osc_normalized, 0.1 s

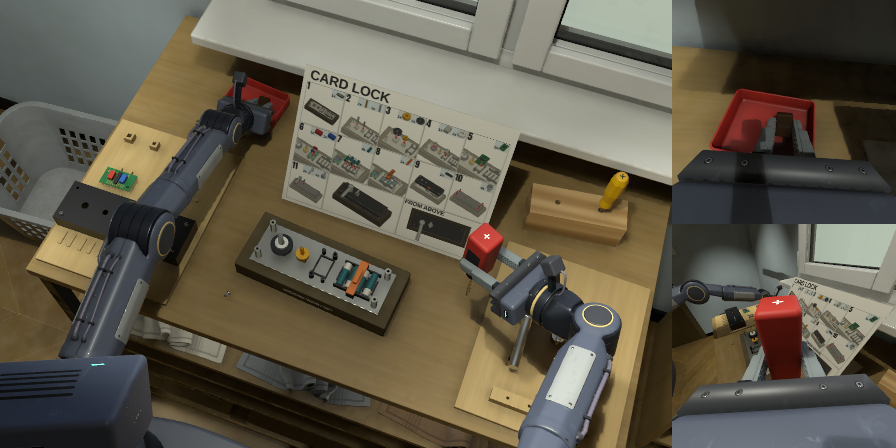R 544 -315 282, 43 85 -31, 89 -45 1, 42. L 870 233 32, 79 0 -61, 0 -100 0, 23. Base. Camera -81 -298 1413, 46 17 -87, 36 -93 1

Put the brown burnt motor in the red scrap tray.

[0.000, 0.000, 0.000, 0.000, 0.000, 0.000, 0.42, 0.000, 0.000, 0.000, -0.003, 0.008, 0.003, 0.35, 0.000, 0.000, 0.000]
